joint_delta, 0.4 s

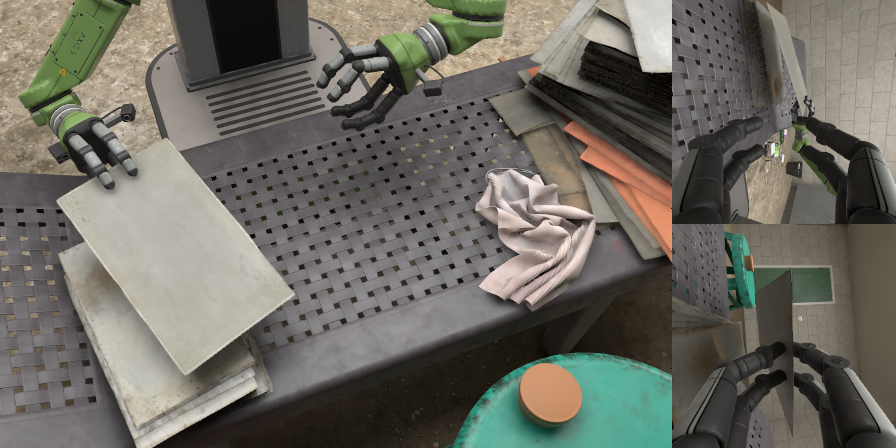R joints 73 -18 19 47 135 -120 -90, 370 -296 163, 94 32 14, -13 -6 99, 0, tips 18 -6 145, 18 7 146, -18 7 146, -18 -6 146. L joints 18 -12 1 90 112 -120 110, 359 40 184, 12 -95 -29, -9 -30 95, 46, tips 19 31 146, 18 -31 146, -18 -31 147, -18 31 147. Torso joints 461. Camera 1022 -214 897, -53 20 -83, 36 93 0

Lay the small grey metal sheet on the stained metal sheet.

R593654384346469493380500t500527482i500457465m500458466r500541469 L500500500500501499501500t500500500i500499500m500499500r500499500
